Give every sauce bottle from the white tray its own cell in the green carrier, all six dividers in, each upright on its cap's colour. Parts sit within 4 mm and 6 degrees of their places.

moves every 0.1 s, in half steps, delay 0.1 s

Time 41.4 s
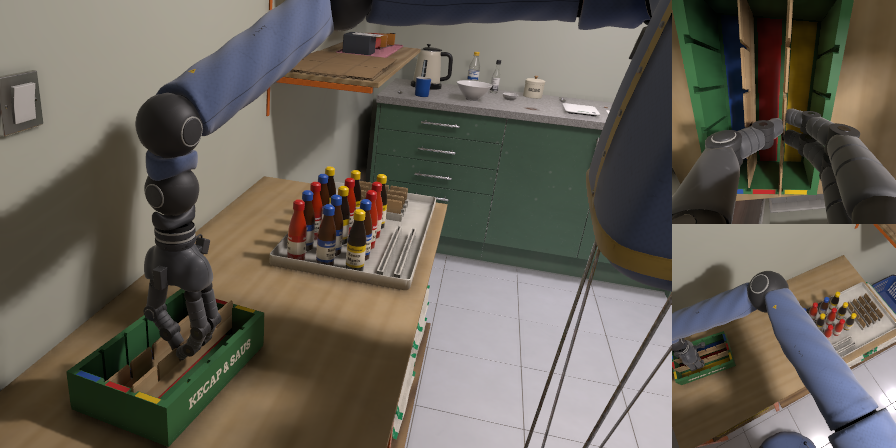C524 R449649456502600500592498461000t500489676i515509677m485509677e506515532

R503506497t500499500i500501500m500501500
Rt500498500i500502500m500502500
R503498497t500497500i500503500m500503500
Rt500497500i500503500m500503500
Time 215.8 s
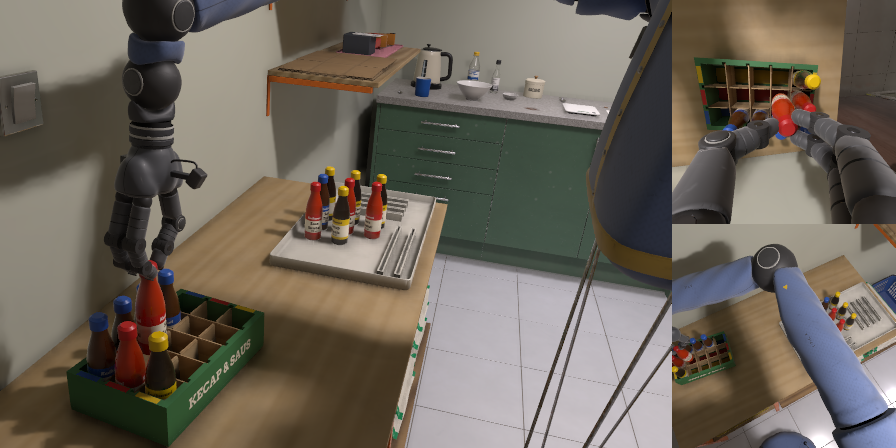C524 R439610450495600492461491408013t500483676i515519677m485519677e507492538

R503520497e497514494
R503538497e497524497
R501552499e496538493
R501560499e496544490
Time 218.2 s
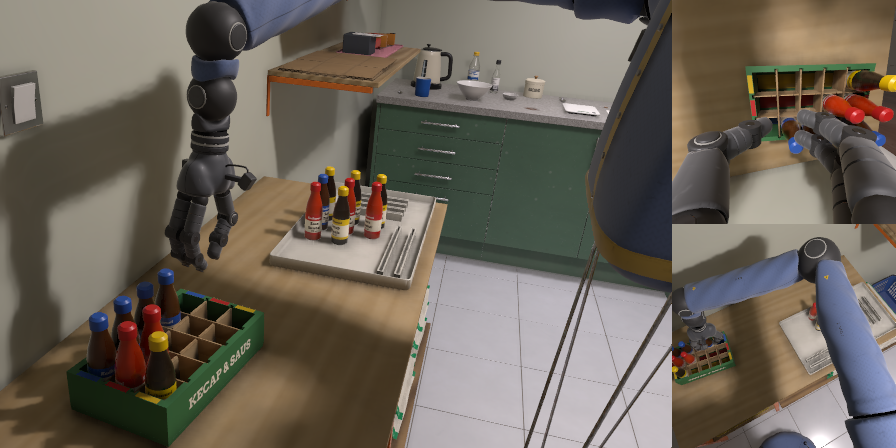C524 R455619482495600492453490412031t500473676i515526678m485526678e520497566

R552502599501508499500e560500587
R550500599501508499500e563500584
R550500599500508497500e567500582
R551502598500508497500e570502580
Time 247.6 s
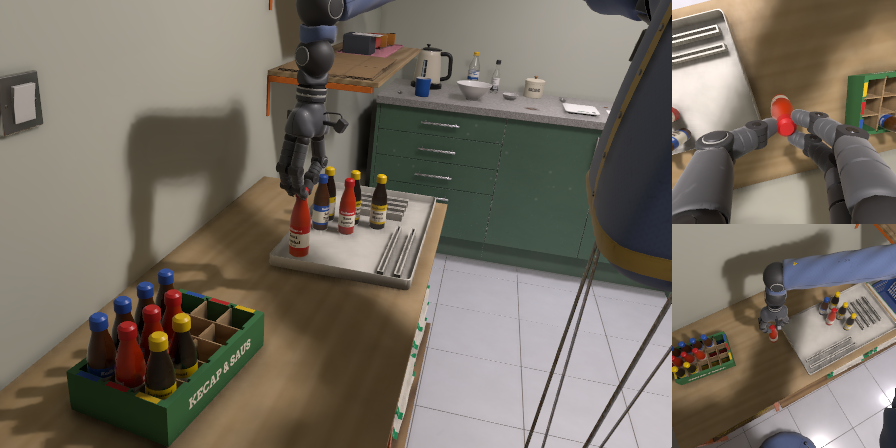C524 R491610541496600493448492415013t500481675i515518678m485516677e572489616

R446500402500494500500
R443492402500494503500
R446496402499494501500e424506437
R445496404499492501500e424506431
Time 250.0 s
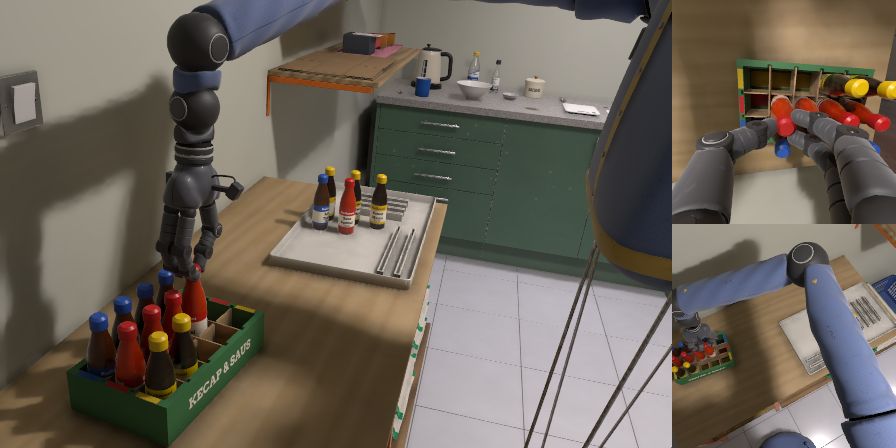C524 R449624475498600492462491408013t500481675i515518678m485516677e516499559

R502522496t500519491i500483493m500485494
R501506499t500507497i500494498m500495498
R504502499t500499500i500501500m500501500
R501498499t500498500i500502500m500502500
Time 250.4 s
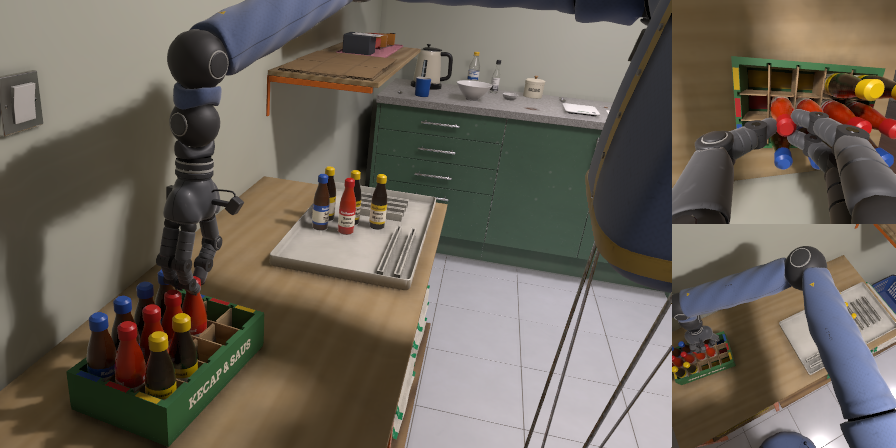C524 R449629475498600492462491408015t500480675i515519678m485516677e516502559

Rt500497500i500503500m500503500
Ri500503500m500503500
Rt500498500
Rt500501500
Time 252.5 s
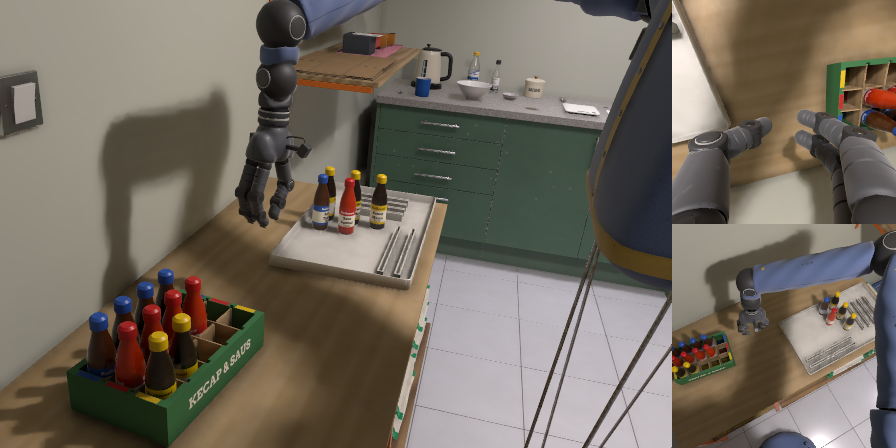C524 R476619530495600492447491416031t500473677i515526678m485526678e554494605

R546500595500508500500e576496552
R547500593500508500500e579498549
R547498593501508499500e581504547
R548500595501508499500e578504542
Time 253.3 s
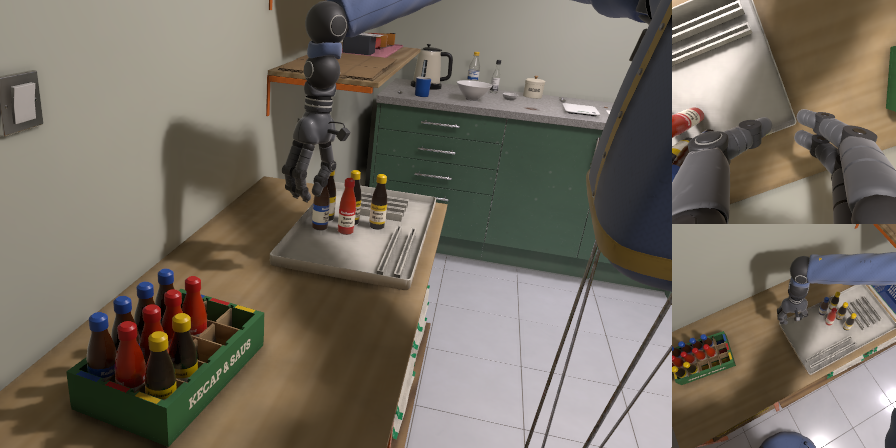C524 R497621572495600493437491423031t500473677i515526678m485526678e589494625

R550500593503508500500e577508526
R548500595503508500500e573504522
R547500593500508500500e569502517
R547500593500508500500
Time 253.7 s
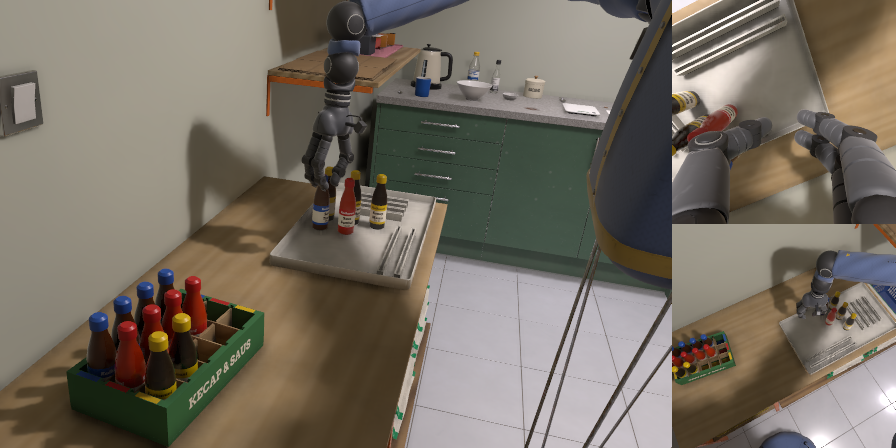C524 R507621593494600493432491427031t500473677i515526678m485526678e606494631

R547498593503508500500
R546498592503508500500
R542500582500508500500
R532498563500506500500e534500504
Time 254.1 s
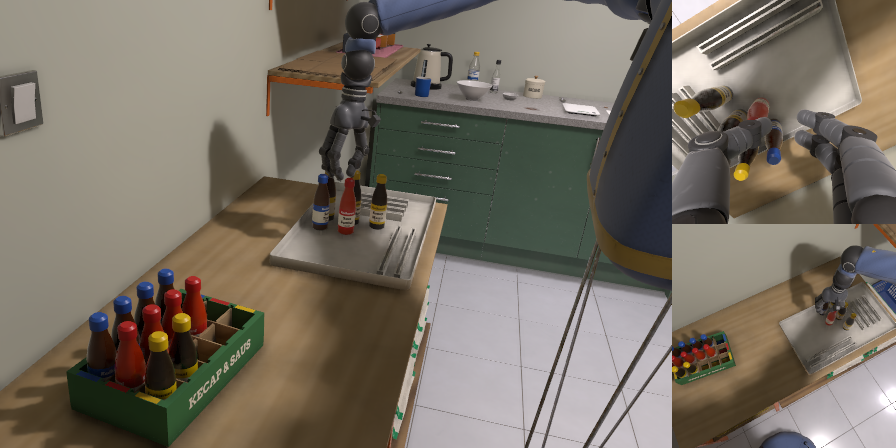C524 R517622614493600494428491431031t500473677i515526678m485526678e622496634

R520498539e518500502
R508496514e507502502
hold
hold
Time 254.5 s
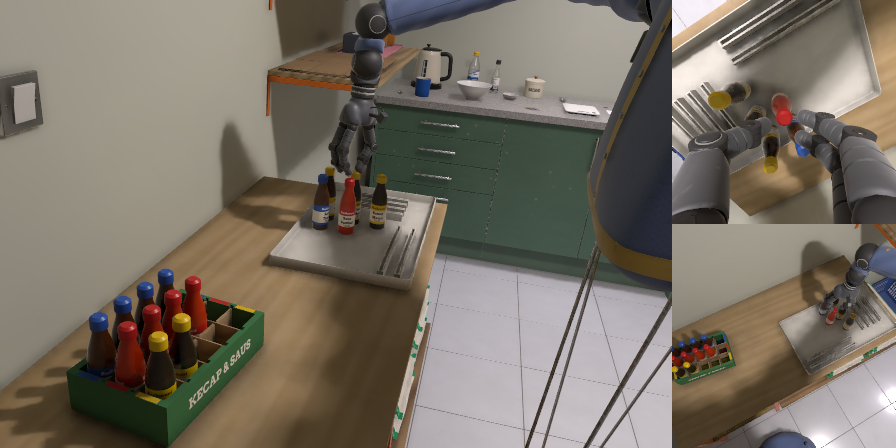C524 R522622624493600494426491433031t500473677i515526678m485526678e628496635

hold
hold
R502510496501502499500
R500526497t500504500i500496500m500497500
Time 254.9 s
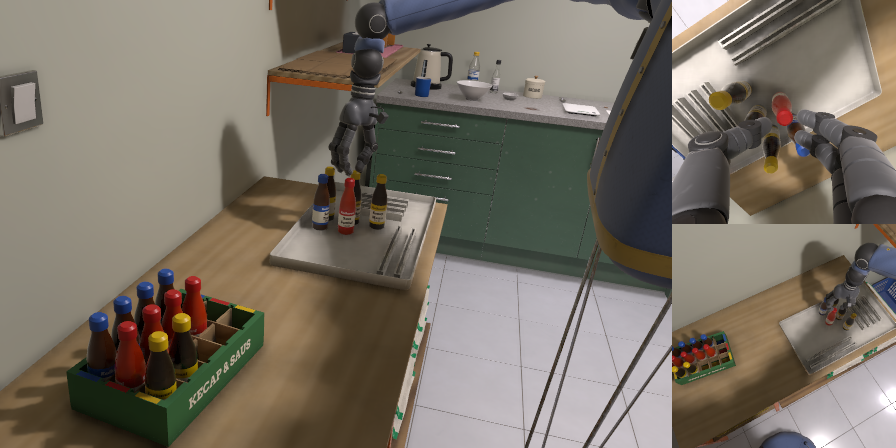C524 R522622624493600494426491433031t500473677i515526678m485526678e628496635

R500530497t500505500i500495500m500496500
R500526497t500505500i500495500m500496500
R502520496t500505500i500495500m500496500
R503514497t500505500i500495500m500496500
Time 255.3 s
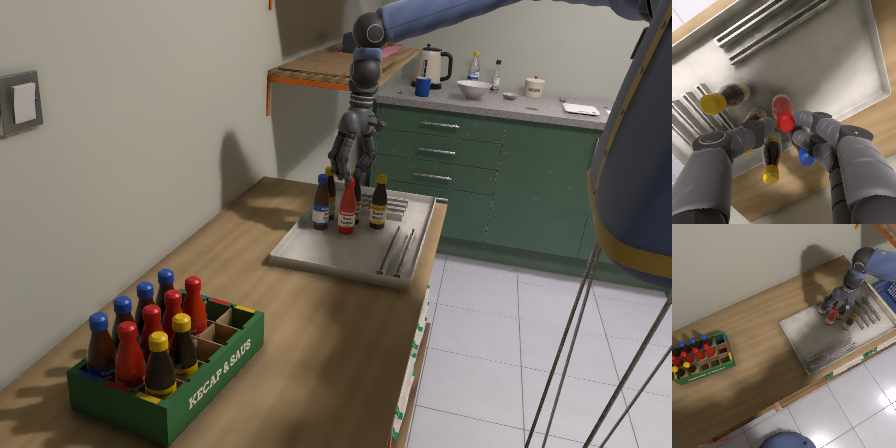C524 R522628624494600494426492433023t500477677i515522678m485523678e625498635

R503504497t500505500i500495500m500496500
R503500497t500504498i500496498
R500500497t500514494i500488495m500490496
R500500497t500524488i500481491m500482492
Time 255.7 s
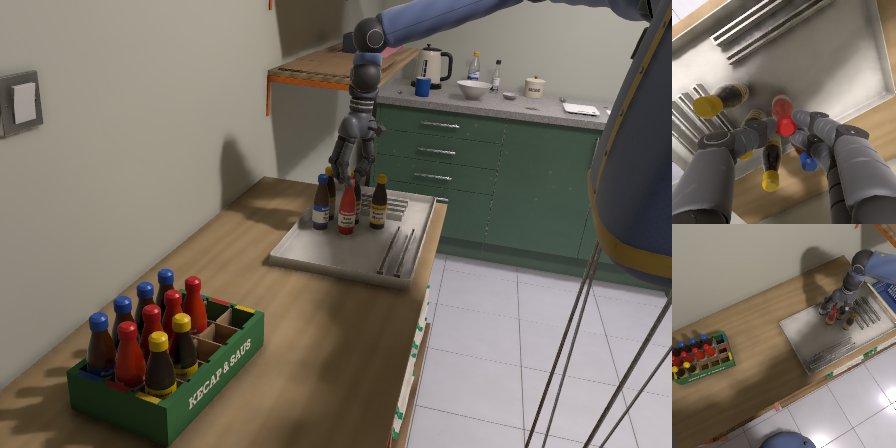C524 R522631624494600494426492433017t500480677i515519679m485520678e625499634

Rt500527487i500478491m500480491
hold
R503492497t500521490i500482493m500484494
R502472496t500518492i500484494m500486495
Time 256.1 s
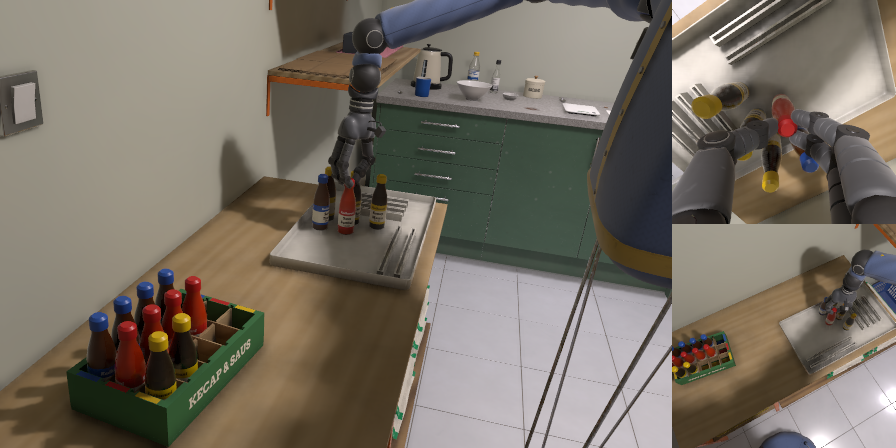C524 R522631624494600494426492433013t500482676i515518677m485518677e625499634

R499448493i500485494m500487495
R489434474500498500500t500520490i500483493m500485494e496476498
R480434450500494500500t500519492i500484494m500486495
R465448425500490500500t500522490i500481493m500483494
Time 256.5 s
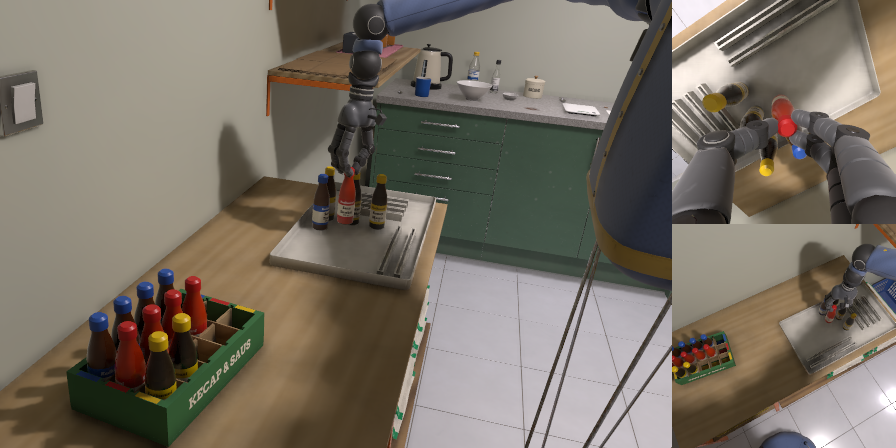C524 R520621620494600494427491433014t500482676i515518677m485519677e626496635

R457468408500490500500t500524489i500479492m500481493
R455482403500490500500t500526487i500478491m500480492e434490488
R455484403500488500500e428488485
R455482400500488500500e425490482
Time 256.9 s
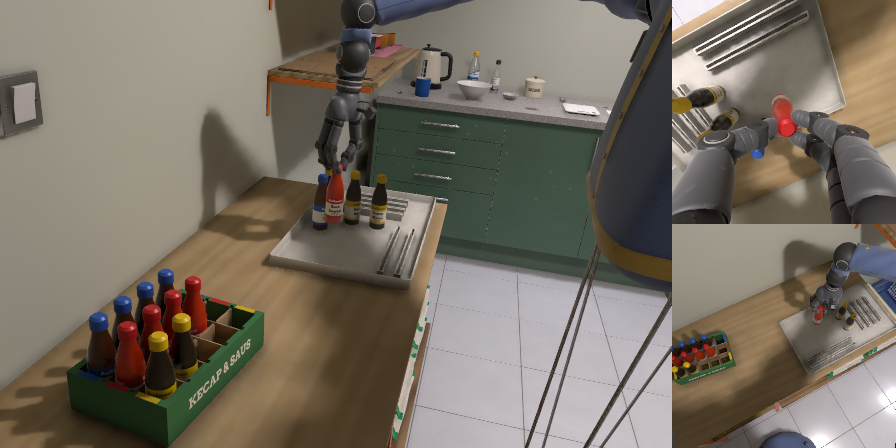C524 R511615602494600494432492427013t500482676i515518678m485518677e616493633

R457482400499488499500e427494481
R456482401499490499500e423492477
R456482401500490500500e424494475
R455486400500490500500e420496471
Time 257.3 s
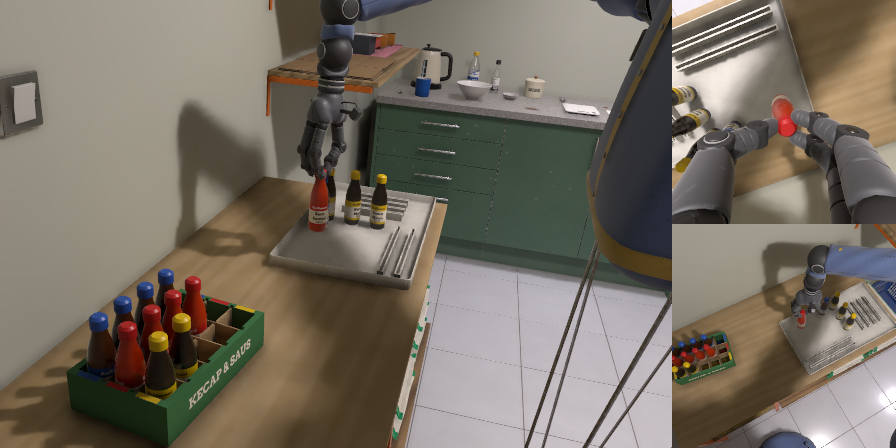C524 R501612581495600494438492422013t500482676i515518678m485518677e599490629

R455488400499490501500e424498470
R453488401499490501500e423498465
R456490401500492500500e419500461
R456492401500492500500e418502457
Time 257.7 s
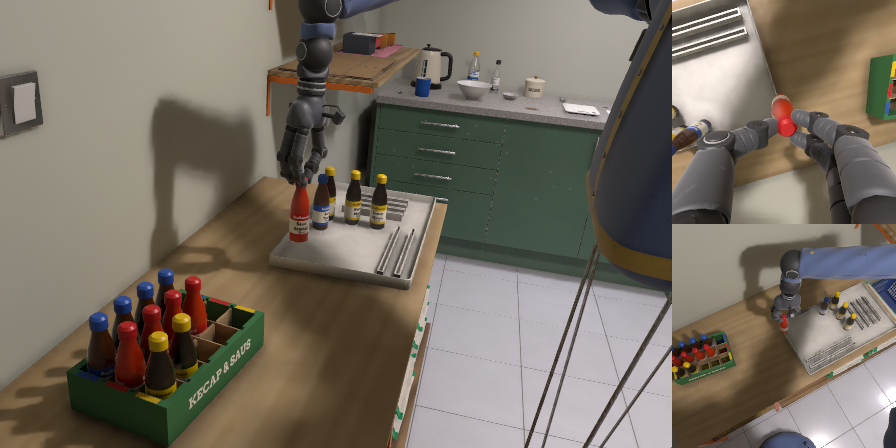C524 R490610560496600494444492417013t500482676i515518678m485518677e581488621

R455496400499492501500e419504453
R455496400499492501500e424504451
R456494401499494501500e425502447
R456494401500494500500e422502441
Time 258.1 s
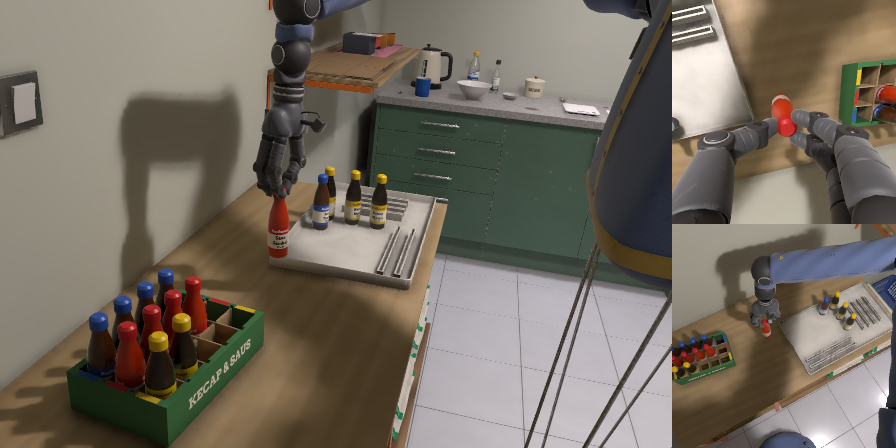C524 R480610539496600493449492414013t500482676i515518678m485518677e563488611

R455496400500492500500e424506440
R455496400499492501500e429508440
R456496401499494501500e432510437
R457496400499494501500e433510432
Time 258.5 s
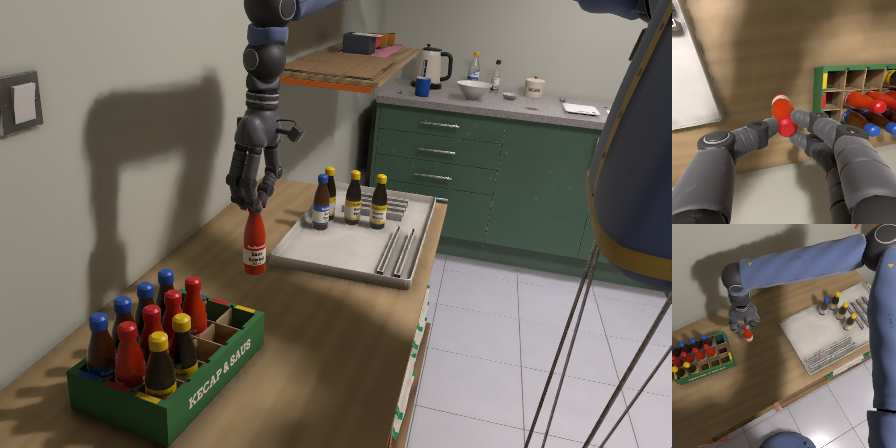C524 R470610518497600493454492412013t500482676i515518678m485518677e546488598

R457496400501492501500e431510425
R456496401501492501500e436504423
R456496404499494501500e441504423
R464496421499494501500e455506438
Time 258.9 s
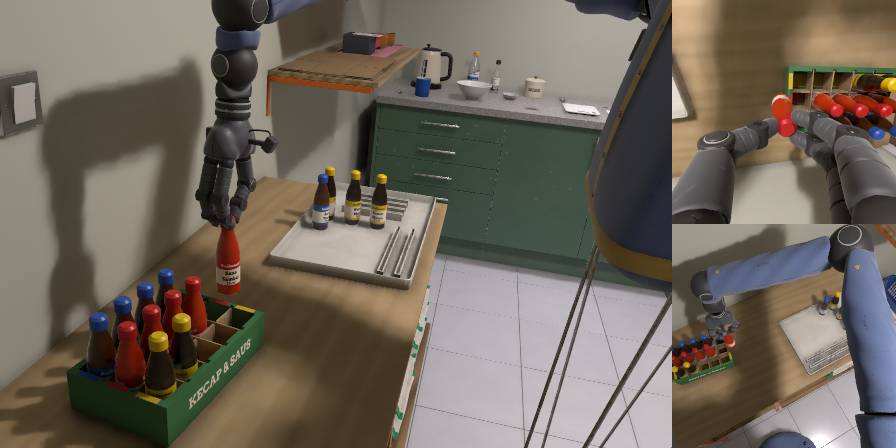C524 R460610497497600493458492409013t500482676i515518678m485518677e531489581

R476494443
R491496470
R499496490
hold
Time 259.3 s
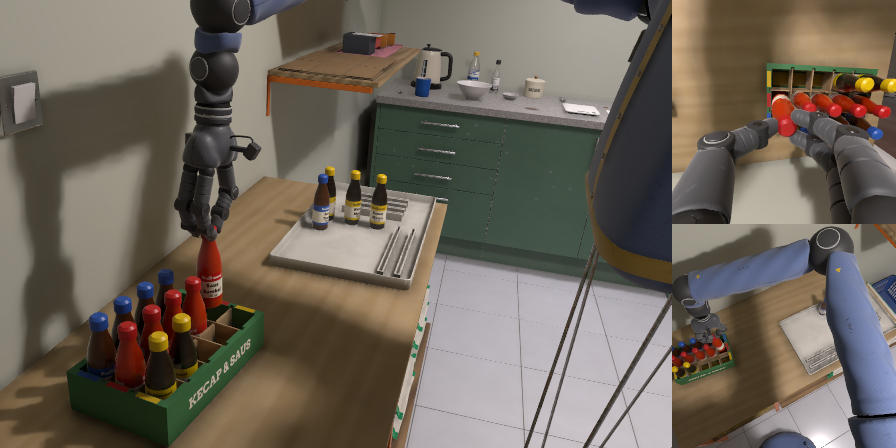C524 R455610487497600493460492409013t500482676i515518678m485518677e524489571

hold
hold
hold
hold
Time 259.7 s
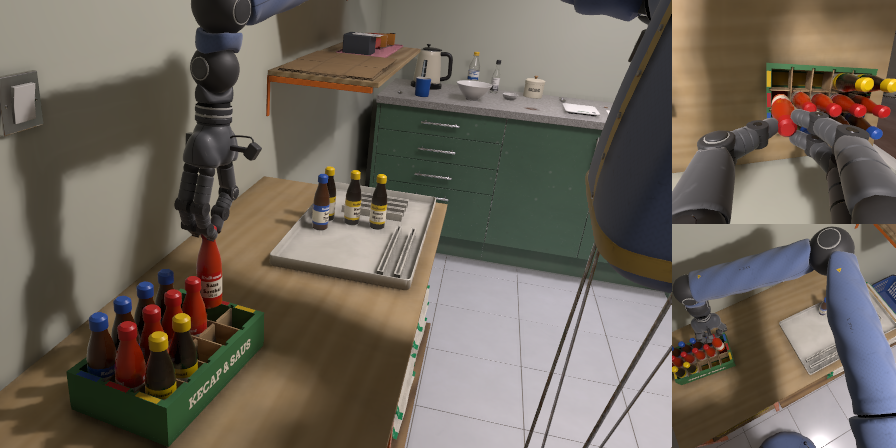C524 R455610487497600492460492409013t500482676i515518678m485518677e524489571

R502498496
hold
hold
hold
R503512497
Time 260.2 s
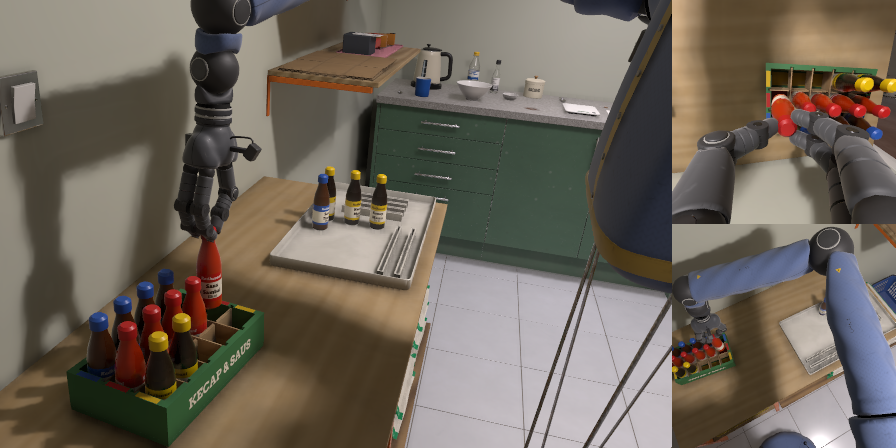C524 R455610487497600492460492409013t500482676i515518678m485518677e524490571

R504530499
R504548499t500525488m500480491
R501554499
R501554499
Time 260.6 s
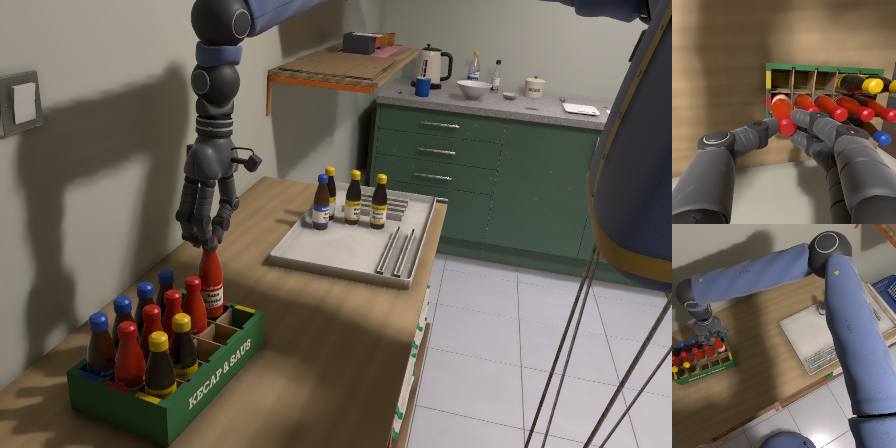C524 R455617487497600492460492409013t500482676i515518678m485518677e523494571

R503550497e494530494
R503536497e496524496
R503520497t500519492i500483494m500485494e497516497
R503508497t500507497i500494498m500495498e500514500
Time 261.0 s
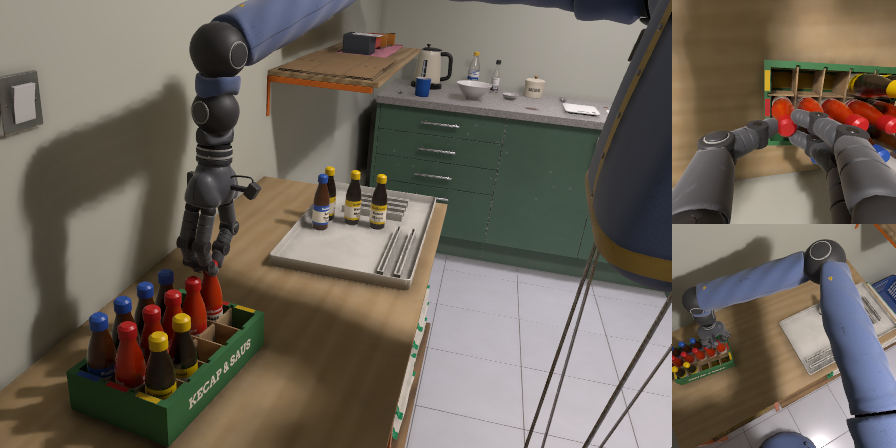C524 R455628487497600492460492409013t500482676i515518678m485518677e522500570

R501500499t500499500i500501500m500501500e500506500
R501500499t500498500i500502500m500502500
Rt500497500i500503500m500503500
Rt500497500i500503500m500503500
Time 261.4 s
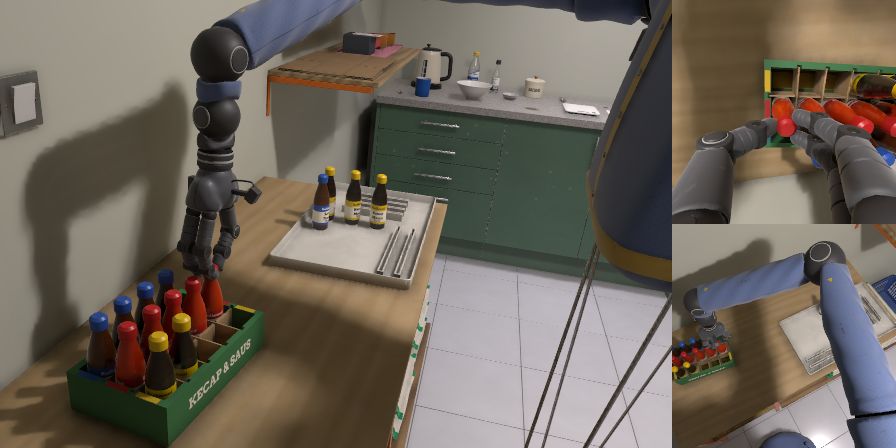C524 R455629488497600492460492409017t500480676i515520678m485520677e522501570

hold
R502492496
R502470496t500499500
R503446503t500496500i500503500m500502500
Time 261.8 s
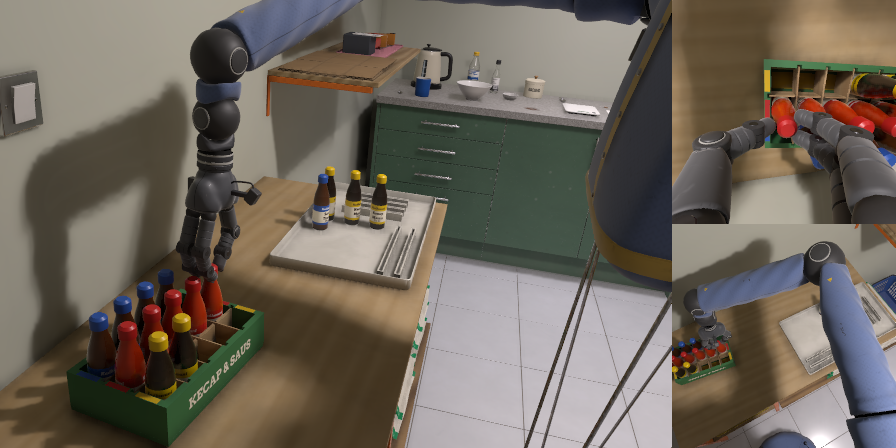C524 R455629487497600492460492409023t500477676i515523678m485523677e522501570

R513444534500502500500m500503500
R527456566500506500500
R533476590500508500500t500498500e550482568
R535492601500508500500e557490572
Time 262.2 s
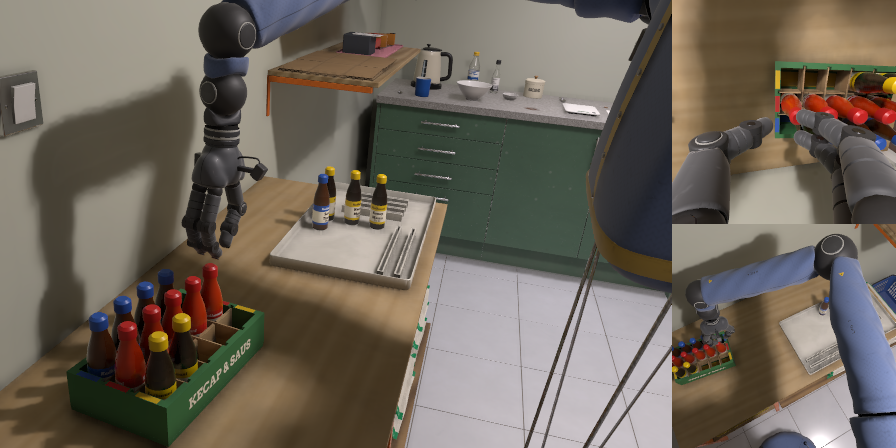C524 R458619495496600492458491410029t500474676i515525678m485525677e528495578

R537502603500508500500m500500501e562498574
R537502603501510499500
R537500600501510499500
R535502601501510499500
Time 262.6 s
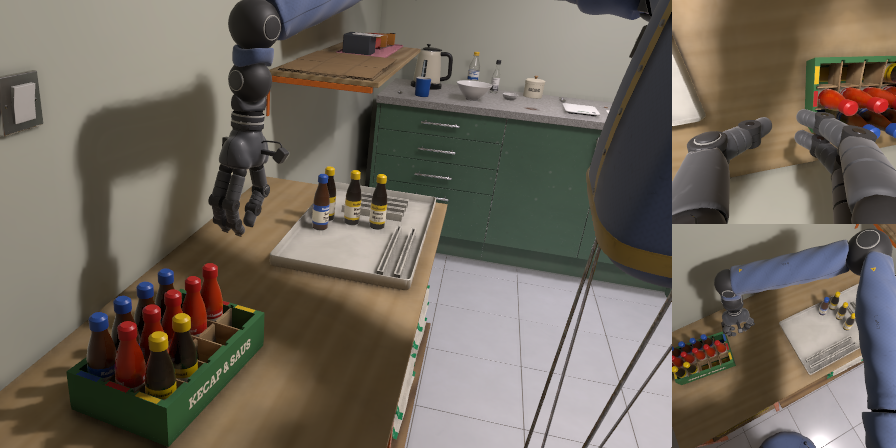C524 R465619517495600492453491412031t500473676i515526678m485526678e541493593

R537500603500508500500e571498560
R538500604500508500500t500500501e571496557
R538498604500510500500e572500553
R535498604500510500500e572500550
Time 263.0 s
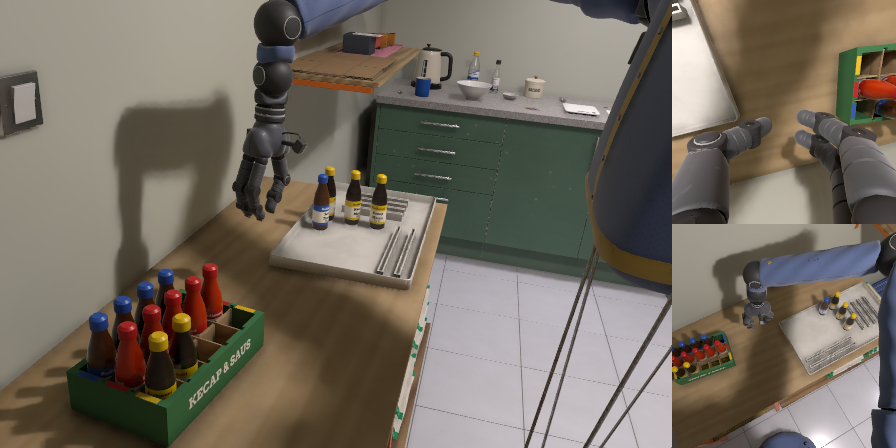C524 R474620540495600493447491416031t500472676i515526678m485526678e557493607

R538506601501510499500e567506544
R534496603501510499500
R538502601501508499500
R540504603500508500500
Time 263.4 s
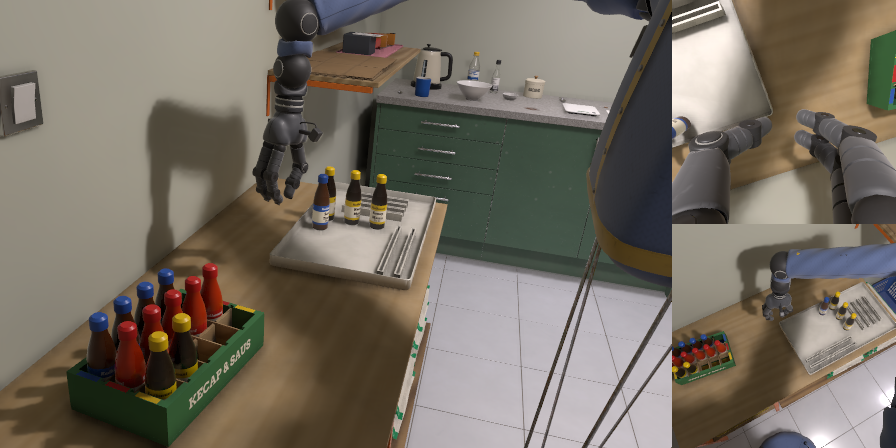C524 R481620563495600493441491420031t500473677i515526678m485526678e573492617

R537498603501510501500e570502533
R537500603503510500500e562500527
R535498601501510499500e560504526
R535498601500510500500e556502521
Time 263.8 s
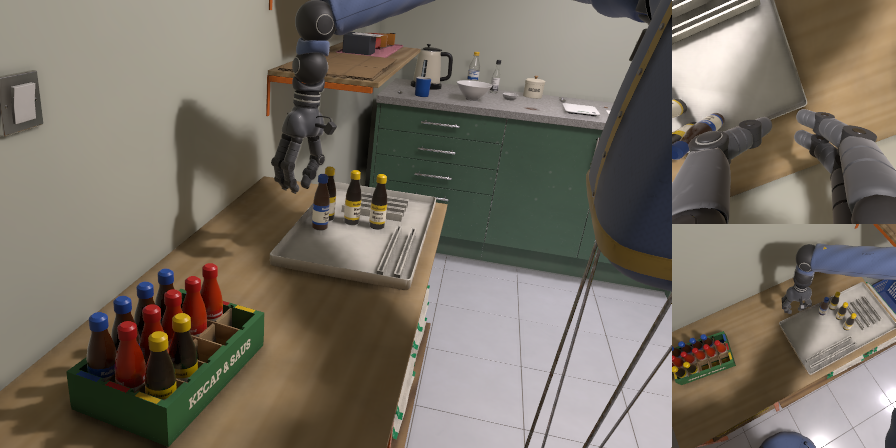C524 R489621586494600493435491424031t500473677i515526678m485526678e588493625

R538502601500510500500
R538500601500508500500
R537500603503508500500
R536500599503510500500e542502512
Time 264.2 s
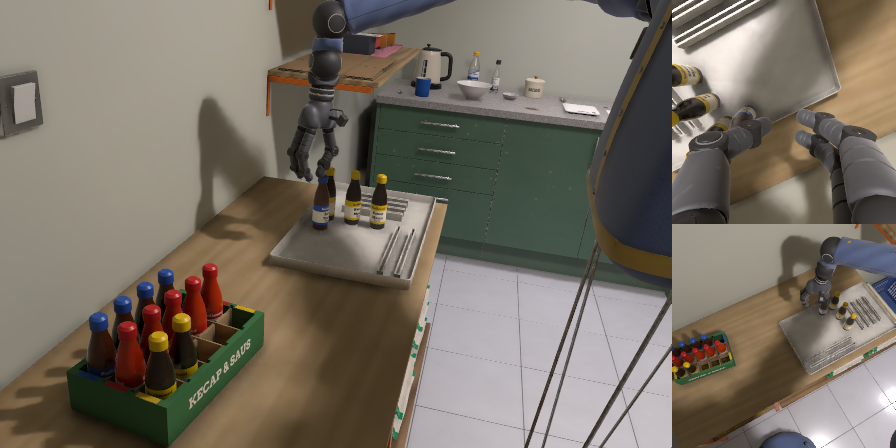C524 R497622609494600493430491429031t500473677i515526678m485526678e602494630

R530500581501508499500
R522496559500506500500
R511496529
hold
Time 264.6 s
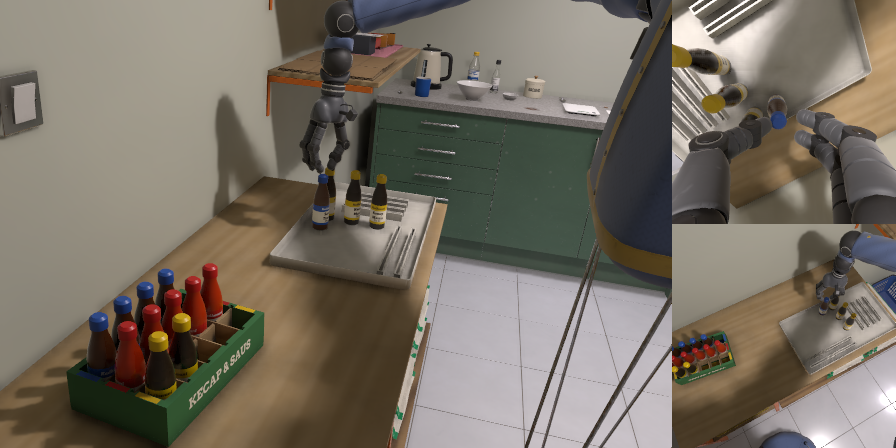C524 R504622627494600493426491433031t500472677i515526678m485526678e610494632

R500496497503500500500
hold
hold
hold
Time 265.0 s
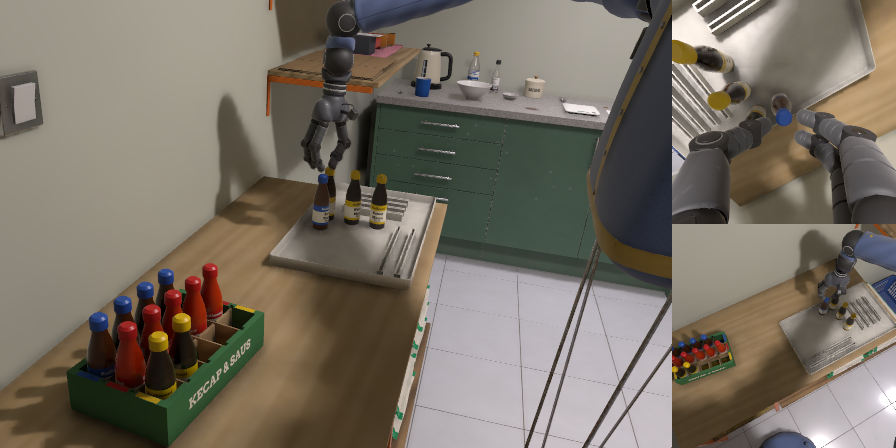C524 R504622628493600494426491433031t500472677i515526678m485526678e610495632

hold
hold
R503494497
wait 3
R500512497
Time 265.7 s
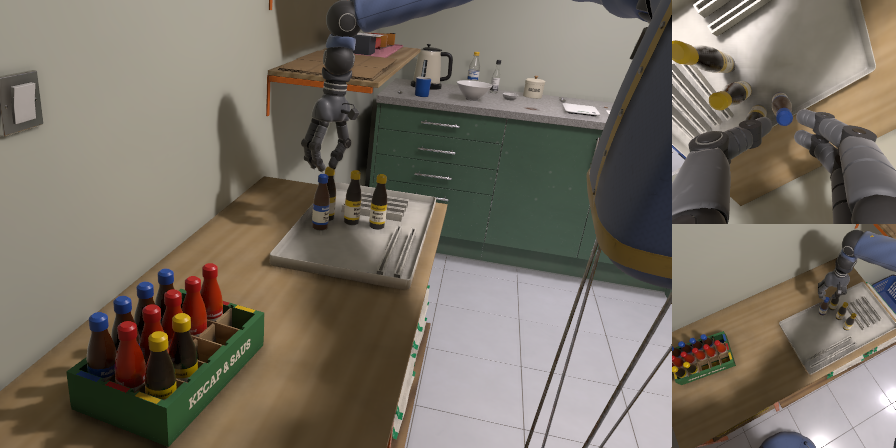C524 R504622628493600494426491433031t500472677i515526678m485526678e611494632

R500526497t500505500i500496500m500495500
R501530499t500506500i500495500m500494500
R501526499t500506500i500495500m500494500
R500518497t500506500i500495500m500494500
